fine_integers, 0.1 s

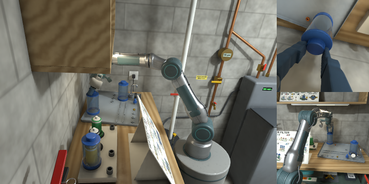R 732 137 190, 40 19 -90, -43 90 0, 42. Base. Camera 51 1014 720, 34 -84 -42, -91 -40 7
73225,13689,18953,-5987,26260,1400,4155,0,0,0

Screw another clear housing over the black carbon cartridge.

69771,14835,21388,-6470,25887,1476,3126,-6,-13,-4
